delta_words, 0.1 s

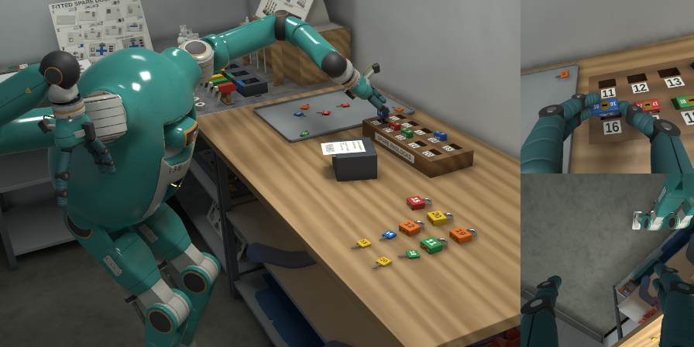R -395 565 1143, 0 100 0, 39 0 92, 126, tips 0 -75 146, 12 74 147, -12 74 147. L 315 716 1835, 64 70 32, 25 21 -95, 28, tips 0 23 145, 12 -17 145, -12 -26 147. Base. Camera 818, -3 45 89, 100 8 0

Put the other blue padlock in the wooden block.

R right 0 L down 10 tipaway 0 close 15t500493498i500500501m500510497 B500500500
